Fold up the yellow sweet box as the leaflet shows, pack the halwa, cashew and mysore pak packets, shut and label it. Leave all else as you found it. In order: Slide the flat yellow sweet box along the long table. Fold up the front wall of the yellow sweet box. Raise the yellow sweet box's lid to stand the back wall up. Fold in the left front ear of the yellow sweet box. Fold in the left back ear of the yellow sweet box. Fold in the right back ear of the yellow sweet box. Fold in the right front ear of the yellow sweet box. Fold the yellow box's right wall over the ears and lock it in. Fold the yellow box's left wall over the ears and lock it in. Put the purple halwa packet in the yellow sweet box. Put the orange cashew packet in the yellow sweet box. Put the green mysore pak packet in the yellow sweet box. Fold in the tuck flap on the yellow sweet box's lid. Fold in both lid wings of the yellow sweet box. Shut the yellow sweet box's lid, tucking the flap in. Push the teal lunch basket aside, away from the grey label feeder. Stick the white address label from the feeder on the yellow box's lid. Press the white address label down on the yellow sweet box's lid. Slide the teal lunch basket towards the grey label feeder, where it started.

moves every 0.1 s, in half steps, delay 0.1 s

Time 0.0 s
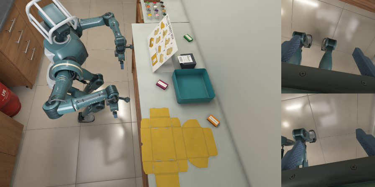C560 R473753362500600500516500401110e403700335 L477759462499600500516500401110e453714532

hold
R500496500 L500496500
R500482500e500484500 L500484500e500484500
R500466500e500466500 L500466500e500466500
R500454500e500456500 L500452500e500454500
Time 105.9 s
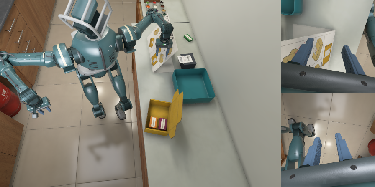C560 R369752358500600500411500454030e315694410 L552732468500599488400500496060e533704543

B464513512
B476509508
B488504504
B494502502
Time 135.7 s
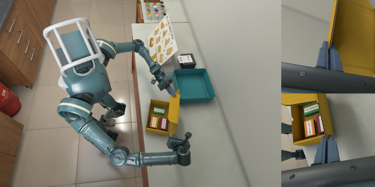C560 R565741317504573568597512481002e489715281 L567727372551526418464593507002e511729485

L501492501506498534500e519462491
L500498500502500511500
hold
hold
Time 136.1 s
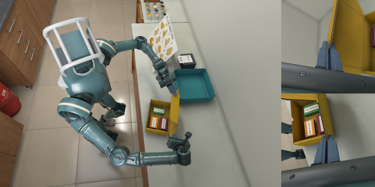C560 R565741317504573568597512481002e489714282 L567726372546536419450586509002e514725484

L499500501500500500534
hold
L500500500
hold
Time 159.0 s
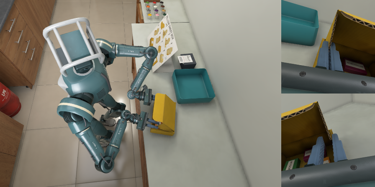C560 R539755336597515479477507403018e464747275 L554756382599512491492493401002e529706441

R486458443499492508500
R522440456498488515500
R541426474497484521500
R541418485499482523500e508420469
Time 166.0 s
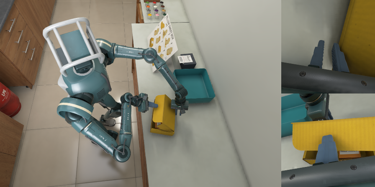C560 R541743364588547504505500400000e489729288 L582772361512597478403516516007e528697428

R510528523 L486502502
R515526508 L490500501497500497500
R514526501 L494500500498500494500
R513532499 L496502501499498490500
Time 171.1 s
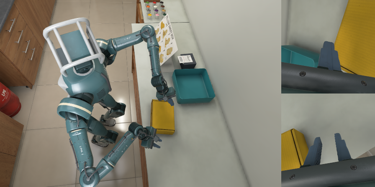C560 R545748301564575484470505405028e456715258 L562741366550580468415553497000e521674457

R530500425503514516500 L396486494481506530500e489498539
R531500427503516516500 L392502489483506532500e495508528
R531500427505516514500 L389510486483506532500e499512520
R530498428505514514500 L390512485483506529500
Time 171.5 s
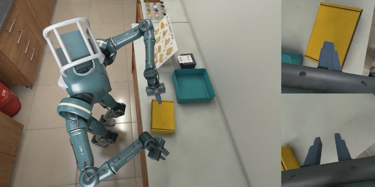C560 R552747285553582480459504409028e459713259 L539738365531584455405532495000e520674463

R528498427503514516500 L392510486483504529500
R531498427503516516500 L392508486481506530500
R531500427503516516500e537486518 L392510486483506532500e505518509
R528498432503514513500e539484519 L399508488484506527500
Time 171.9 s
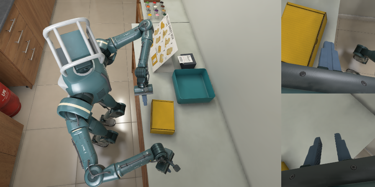C560 R559747269541588477449501414028e466711262 L516740362511582443401511496000e520678466

R517498456502508509500 L434504492491504516500
R505500485500504503500
hold
hold
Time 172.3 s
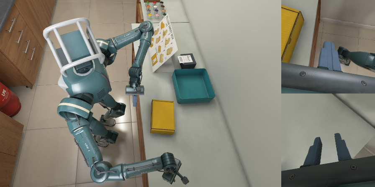C560 R562747262535591476445500417028e470710264 L505741361502579438400501497000e521679466

hold
hold
L500502500
R497500500
L501502499
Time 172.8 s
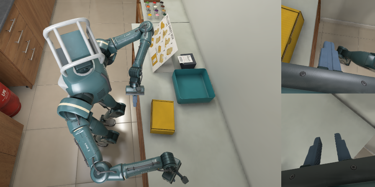C560 R562747262535591476445500417028e469710264 L505741361502579439400501497000e521680466

R497500500
L500500500
hold
B500500501
B501501507
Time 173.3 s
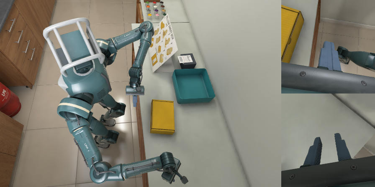C560 R561747262535591476445500417028e469710263 L505741361502579439400501497000e521680466

B503503519
B505506532
B506508544
B507509554
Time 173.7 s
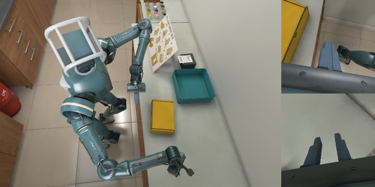C560 R574747275537591479452500412028e482710269 L509741369507579439401501489000e516680475

B508511563
B509512570
B510513575
B510513577
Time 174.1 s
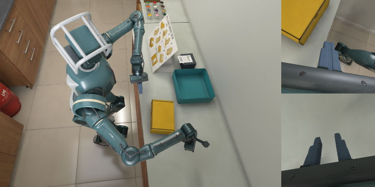C560 R598747312540591487471500404028e509710287 L516741390520579442405501469000e501680496

B510513577
B510513575
B509513571
B508511565
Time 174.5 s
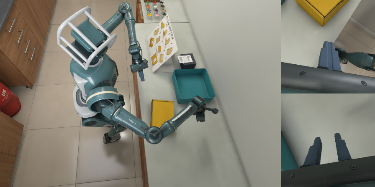C560 R616747357542591496493500400028e535710313 L518741415532579447414501449000e480680514

B507509556
B506508546
B505506535
B503504523
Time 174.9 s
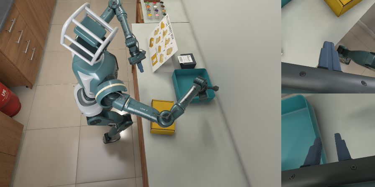C560 R622747387542591502507499400028e548710332 L517741431539579453423500437000e465680523

hold
hold
hold
hold
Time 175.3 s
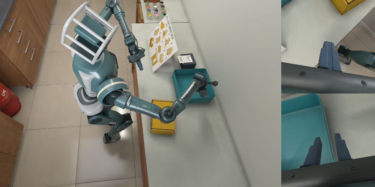C560 R622747390542591503509500400028e549710334 L516741432540579453424501436000e463680524

hold
hold
hold
R501526504
R504550507
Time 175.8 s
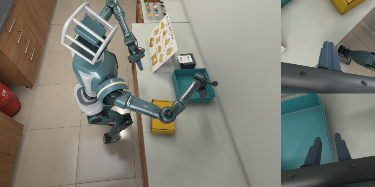C560 R622749391542590503509500400028e549711334 L516741432540579453424501436000e463680524

R504562507500498500500
R502558506
R500554503
R500548500
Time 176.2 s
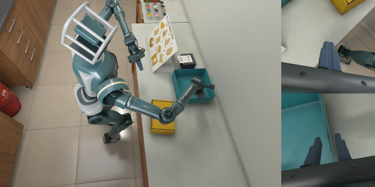C560 R623761392542591504510500400028e549716335 L516741432540579453424501436000e463680524

R500542500
R500538497
R502522485
R503508468
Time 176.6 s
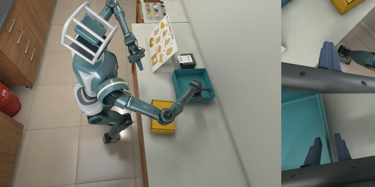C560 R623769391542591504510500400028e548719334 L516741432540579453424501436000e463680524

R504500456
R505500448
R505500437e483490459
R507500427e480488456
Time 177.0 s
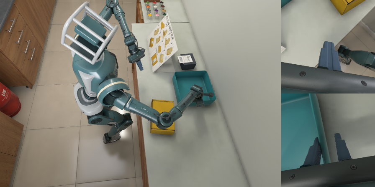C560 R624769380542590504510500400028e545718327 L516741432540579453424501436000e463680524

R508500421e478492458
R508500421501500501500e477494459
R506500422e482492465
R506500422e481492466
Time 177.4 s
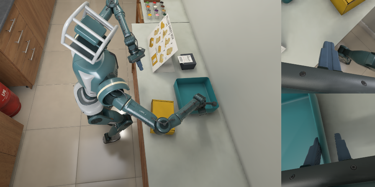C560 R626769363542591505510500400028e541716318 L516741432540579453424501436000e463680524

R507500424e481492469
R507500424
R506500422
R506500422
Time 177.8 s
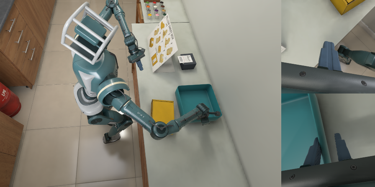C560 R627769345542591504510500400028e537715312 L516741432540579453424501436000e463680524

R506500422
R507500424
R507500424
R506500425
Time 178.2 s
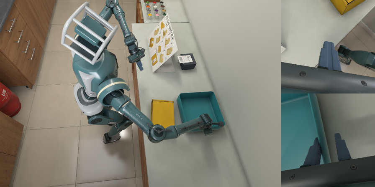C560 R629769330542591504510500400028e533714309 L516741432540579453424501436000e463680524

R505500437
R505500448
R504502453
R504496462
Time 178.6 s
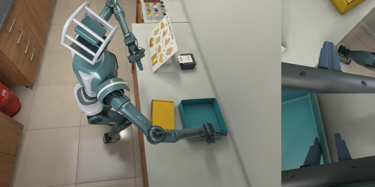C560 R630769318542591504510500400028e532714307 L516741432540579453424501435000e463680524

R501466489
R498434513500500500500
R499418520
R499416517
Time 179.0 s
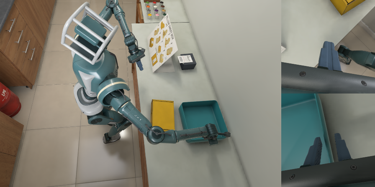C560 R630757318542590504510500400028e532711307 L516741432540579453424501436000e463680524

R499416517e510474505
R499422514
R499450508
R500484503
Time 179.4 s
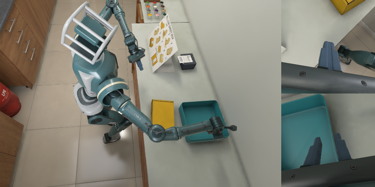C560 R630742321542590504510500400028e534707308 L516741432540579453424501436000e463680524

hold
hold
hold
R504500504
R512502511502504496500
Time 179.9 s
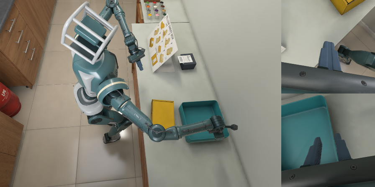C560 R630742321543590504509500400028e534707308 L516741432540579453424501436000e463680524

R524504524502508490500
R536506538505512485500
R545506554508512479500e516500515
R553504568511514477500e516500521
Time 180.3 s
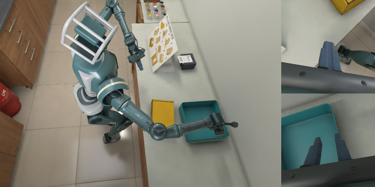C560 R637743329552586504502503400028e536707311 L516741432540579453424501436000e463680524

R557502586516514473500e521502527
R560502604522514467500e520502528
R556498624528510465500e524502533
R547494643536504465500e523506535
